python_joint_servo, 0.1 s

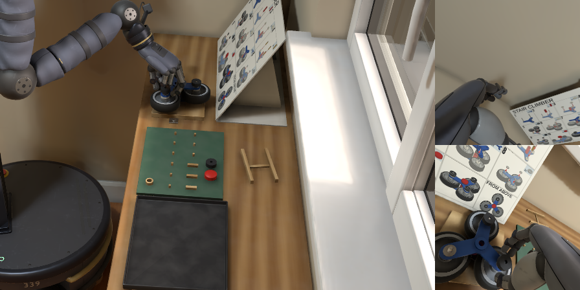R joints -10 13 -23 122 -23 -87 55, 400 -195 839, 0 0 -100, 86 -52 0, 34, tips 15 22 124, 24 72 126, 7 72 126, -10 42 59, -22 41 52. L joints 87 -7 -36 71 26 -115 41, 610 -23 1313, 0 0 -100, -100 0 0, 96, tips 15 12 123, 21 -106 124, 4 -106 125, -13 -107 122, -28 -104 102. Torso joints 781. Camera 111 -1605 1815, 24 74 -63, 97 -24 8
right.servo_j([-0.168, 0.224, -0.404, 2.123, -0.401, -1.511, 0.959])
right.gripper.move(0.034)
right.move_thumb(0.015, 0.022, 0.124)
right.move_index(0.024, 0.072, 0.126)
right.move_middle(0.007, 0.072, 0.126)
right.move_ring(-0.010, 0.042, 0.059)
right.move_little(-0.022, 0.041, 0.052)
left.servo_j([1.522, -0.116, -0.636, 1.244, 0.453, -2.009, 0.718])
left.gripper.move(0.096)
left.move_thumb(0.015, 0.012, 0.123)
left.move_index(0.021, -0.106, 0.124)
left.move_middle(0.004, -0.106, 0.125)
left.move_ring(-0.013, -0.107, 0.122)
left.move_little(-0.028, -0.104, 0.102)
torso.move(0.781)

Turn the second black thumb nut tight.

right.servo_j([-0.167, 0.225, -0.404, 2.122, -0.398, -1.510, 0.957])
right.gripper.move(0.035)
right.move_index(0.024, 0.073, 0.125)
right.move_ring(-0.010, 0.040, 0.064)
right.move_little(-0.021, 0.040, 0.056)
